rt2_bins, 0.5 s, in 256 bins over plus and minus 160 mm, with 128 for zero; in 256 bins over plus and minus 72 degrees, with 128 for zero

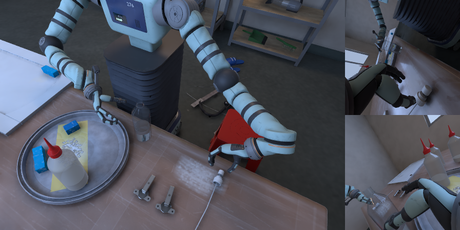R 453 197 140, -30 93 -22, 95 30 0, 80, tips 13 -7 104, 18 84 106, 3 86 106. L 434 589 74, 36 -5 -93, -4 100 -7, 46, tips 13 -10 104, 18 -68 105, 4 -69 105. Camera 791 563 679, -59 -27 -76, -47 88 5

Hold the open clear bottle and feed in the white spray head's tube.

0 128 128 128 128 128 128 3 128 128 128 128 128 128 128 128 128 129 135 127 134 124 124 109 128 128 128 128 128 128 128 128 128
